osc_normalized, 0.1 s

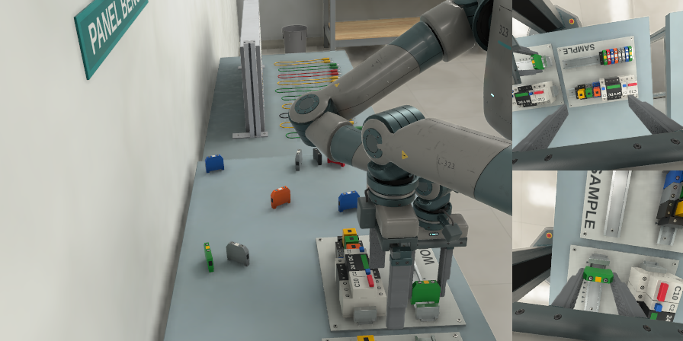R 317 84 54, 0 0 -100, 98 -18 0, 55. L 483 276 247, 0 0 -100, 17 98 0, 128. Base. Camera 766 928 834, -13 -87 -47, -98 18 -6

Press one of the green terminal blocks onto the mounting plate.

[-0.002, 0.017, -0.018, 0.000, 0.000, 0.000, 0.30, 0.000, 0.000, 0.000, 0.000, 0.000, 0.000, -1.00, 0.000, 0.000, 0.000]
